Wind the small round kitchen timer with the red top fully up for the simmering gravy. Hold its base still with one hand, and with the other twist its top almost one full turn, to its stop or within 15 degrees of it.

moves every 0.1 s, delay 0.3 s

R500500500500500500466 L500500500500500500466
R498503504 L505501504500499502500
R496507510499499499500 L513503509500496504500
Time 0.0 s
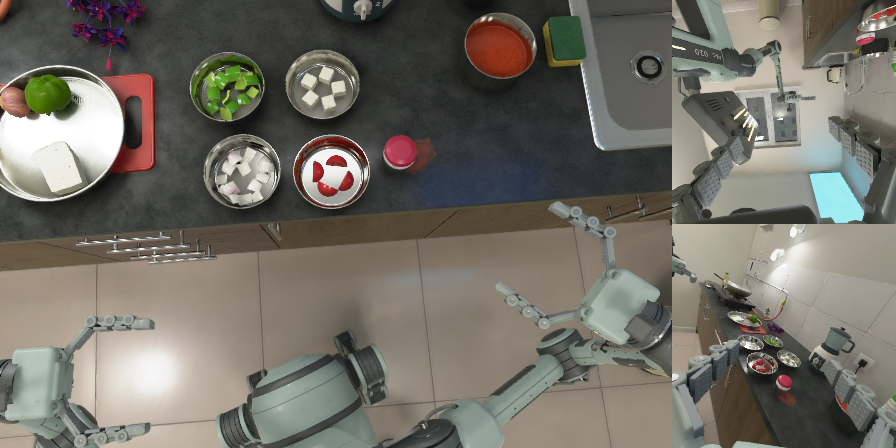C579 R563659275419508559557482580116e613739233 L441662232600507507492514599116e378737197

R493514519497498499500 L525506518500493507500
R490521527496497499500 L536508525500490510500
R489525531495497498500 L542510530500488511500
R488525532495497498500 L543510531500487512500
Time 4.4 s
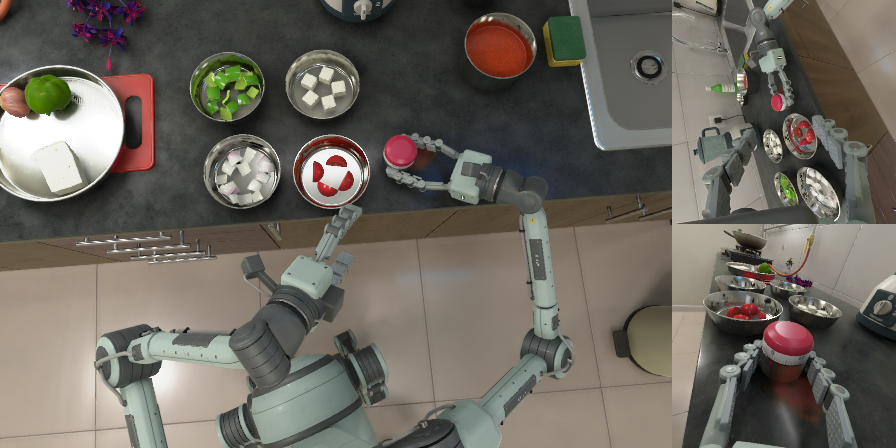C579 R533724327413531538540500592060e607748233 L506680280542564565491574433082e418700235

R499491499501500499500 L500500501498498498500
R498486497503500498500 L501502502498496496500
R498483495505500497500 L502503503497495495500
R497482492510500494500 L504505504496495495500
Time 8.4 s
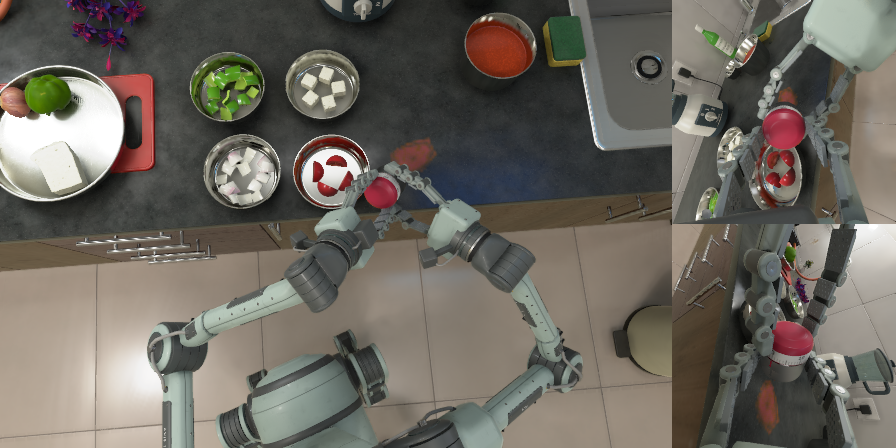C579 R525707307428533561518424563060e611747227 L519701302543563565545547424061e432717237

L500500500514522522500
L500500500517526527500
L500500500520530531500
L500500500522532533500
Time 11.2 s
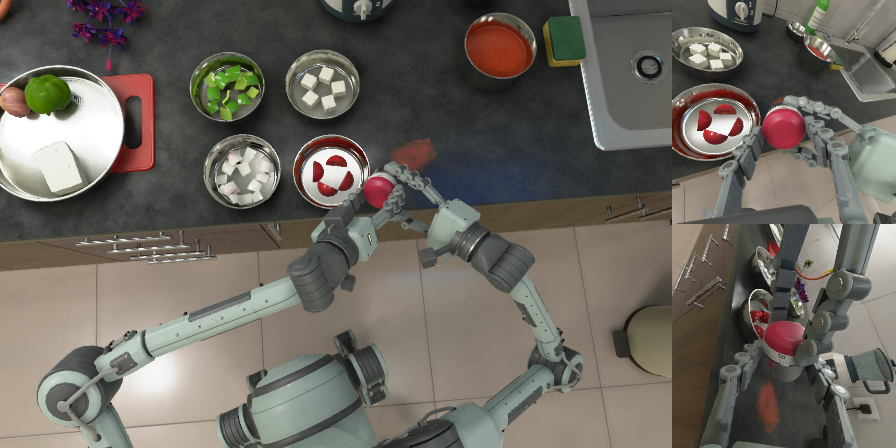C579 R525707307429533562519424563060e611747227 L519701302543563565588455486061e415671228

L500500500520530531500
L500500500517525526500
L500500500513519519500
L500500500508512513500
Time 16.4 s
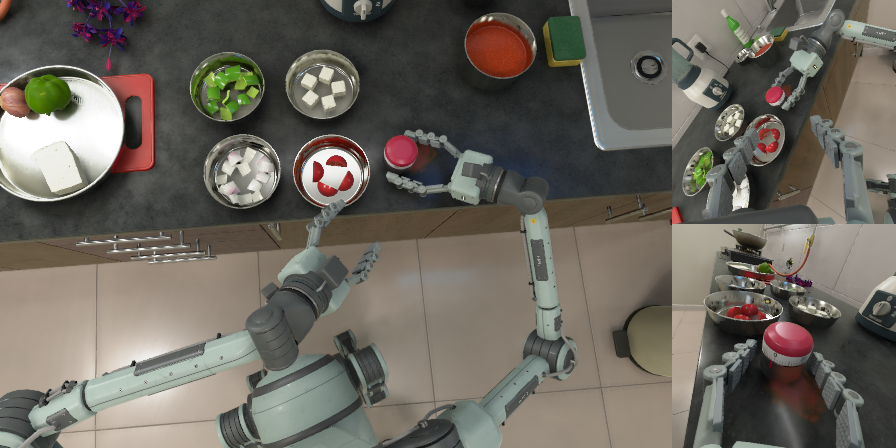C579 R534724326413531538540500592079e608747232 L508688284543563565564529429078e403658215

R529488488
R528485488
R523484490
R519485492
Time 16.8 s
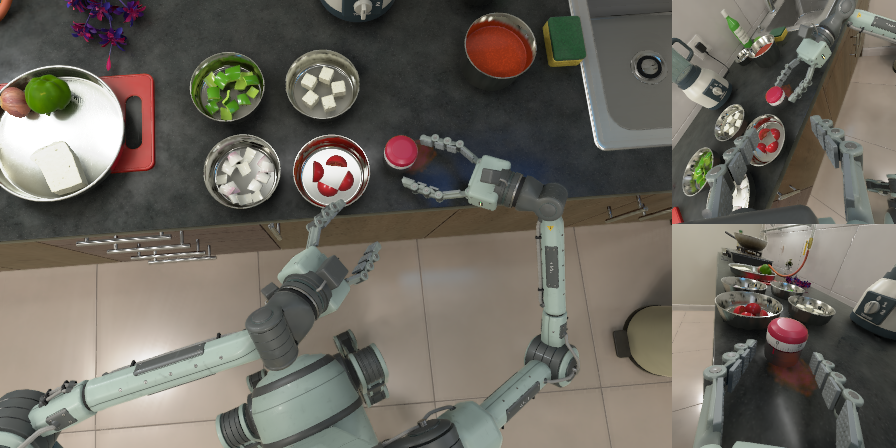C579 R543721323413531538540500592079e609748229 L508688284543563565564529429078e403658215

R514488494
R510491496
R506495498
R502498499
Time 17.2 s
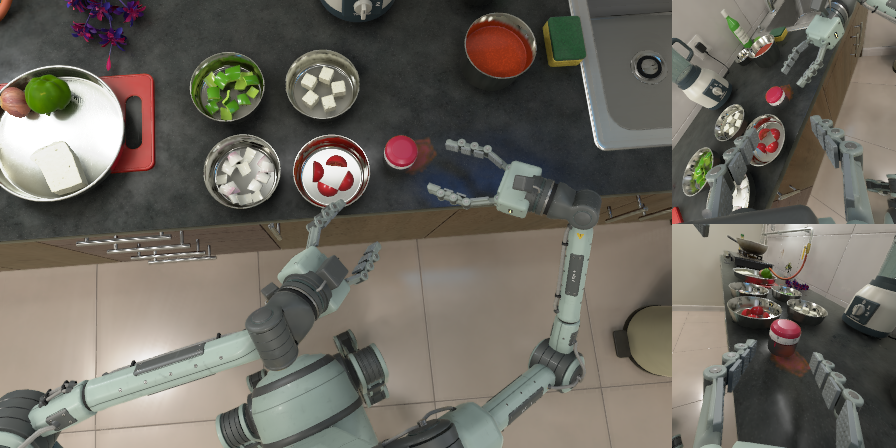C579 R552714318413531538540500592079e611747227 L508688284543563565564529429078e403658215

hold
hold
hold
hold
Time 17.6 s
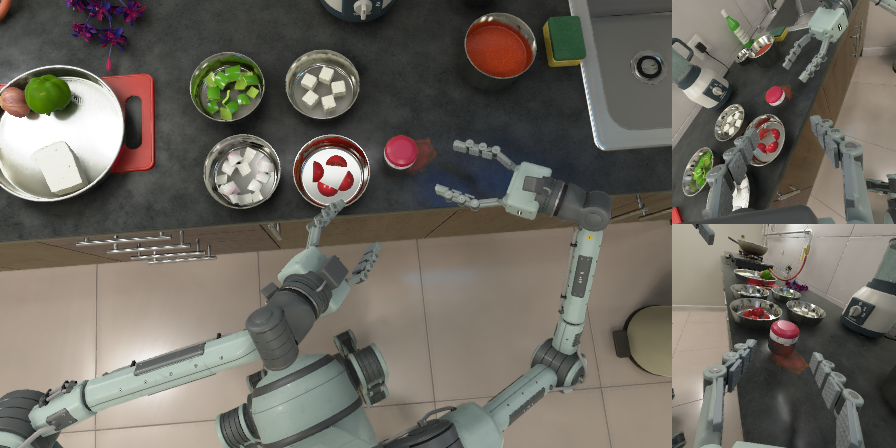C579 R554712318413531538540500592079e612746227 L508688284543563565564529429078e403658215

hold
hold
hold
hold
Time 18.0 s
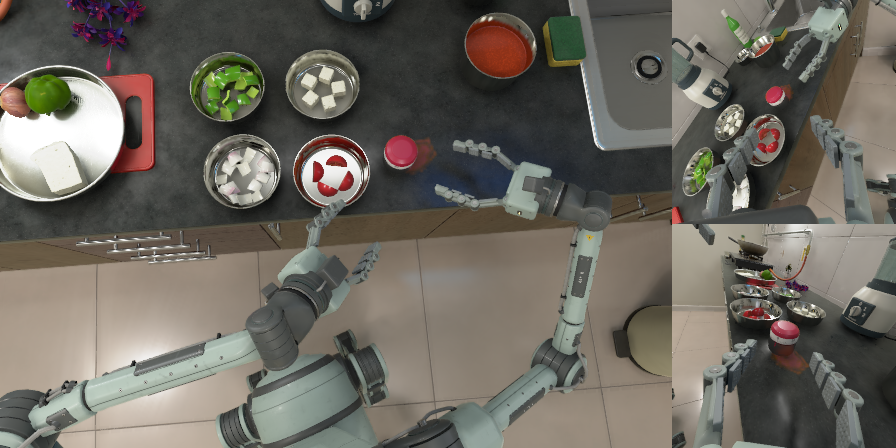C579 R554712317413531538540500592079e612746227 L508688284543563565564529429078e403658215

hold
hold
hold
hold
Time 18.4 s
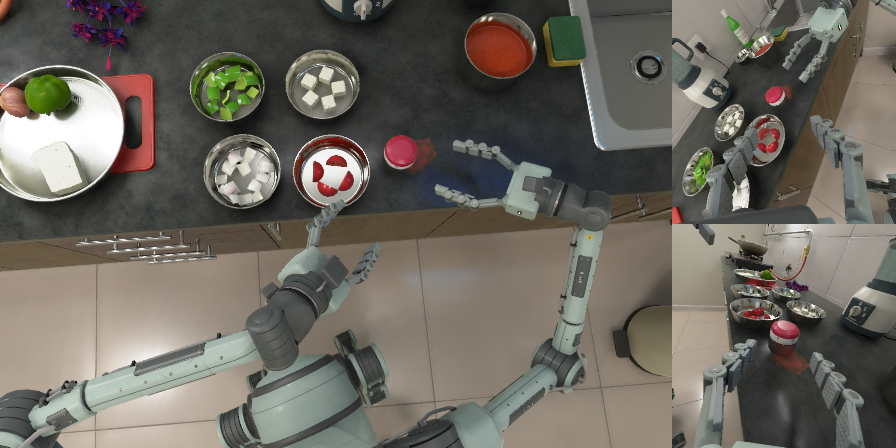C579 R554712317413531538540500592079e612746227 L508688284543563565564529429078e403658215

hold
hold
hold
hold
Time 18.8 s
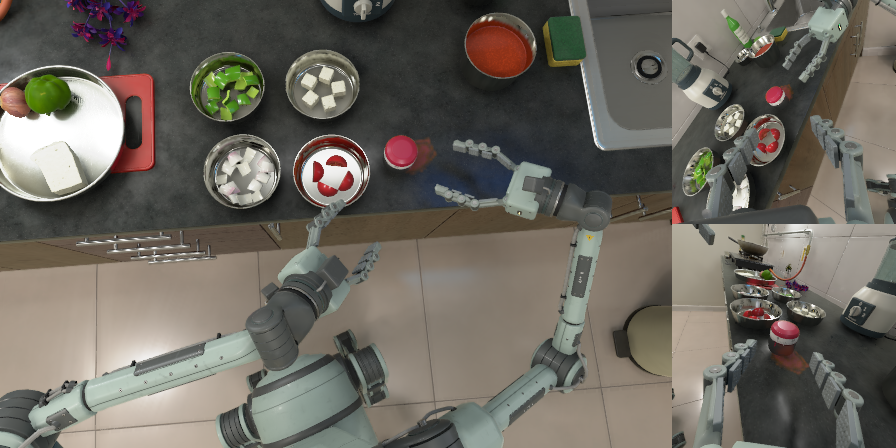C579 R554712317413531538540500592079e612746227 L508688284543563565564529429078e403658215

done
